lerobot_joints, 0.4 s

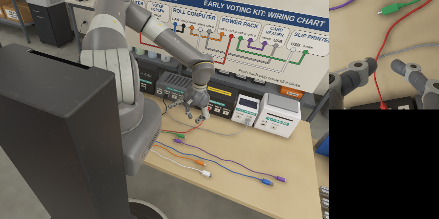R joints -36 80 -61 118 -66 -68 48, 491 -136 84, 2 -3 -100, 34 94 -2, 20, tips 0 -23 175, 30 125 157, 0 21 178, -30 125 156. Torso joints 929. Base. Camera -259 -245 775, 71 25 -66, 38 -92 6
{"j1.pos": -36.2, "j2.pos": 80.4, "j3.pos": -61.1, "j4.pos": 117.7, "j5.pos": -65.6, "j6.pos": -68.4, "j7.pos": 48.2, "grip.pos": 13, "thumb_x.pos": 0.0, "thumb_y.pos": -22.6, "thumb_z.pos": 175.3, "index_x.pos": 30.3, "index_y.pos": 124.9, "index_z.pos": 156.6, "middle_x.pos": 0.0, "middle_y.pos": 20.5, "middle_z.pos": 178.3, "ring_x.pos": -30.3, "ring_y.pos": 125.1, "ring_z.pos": 156.4, "t1.pos": 928.8, "forward.pos": 0.0, "left.pos": 0.0, "turn_left.pos": 0.0}

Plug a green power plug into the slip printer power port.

{"j1.pos": -36.5, "j2.pos": 77.0, "j3.pos": -58.3, "j4.pos": 120.9, "j5.pos": -67.9, "j6.pos": -62.9, "j7.pos": 74.8, "grip.pos": 13, "thumb_x.pos": 0.0, "thumb_y.pos": -22.2, "thumb_z.pos": 175.3, "index_x.pos": 30.3, "index_y.pos": 125.0, "index_z.pos": 156.5, "middle_x.pos": 0.0, "middle_y.pos": 20.4, "middle_z.pos": 178.4, "ring_x.pos": -30.3, "ring_y.pos": 125.1, "ring_z.pos": 156.4, "t1.pos": 928.0, "forward.pos": 0.3, "left.pos": 0.0, "turn_left.pos": 0.0}
